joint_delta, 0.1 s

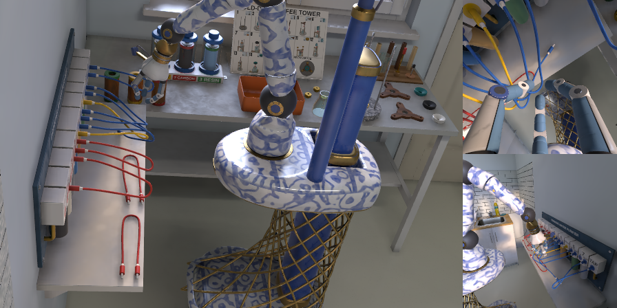R joints 19 10 -5 124 9 30 125, 454 -152 210, 28 -5 -96, -88 -41 -24, 22, tips 0 -19 147, 16 9 147, -16 10 147. Torso joints 562. Base. Camera 508 1518 1253, -17 -79 -59, -98 11 14

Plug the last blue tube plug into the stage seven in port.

R525487500517535496463499i500500500m500500500 B500500500
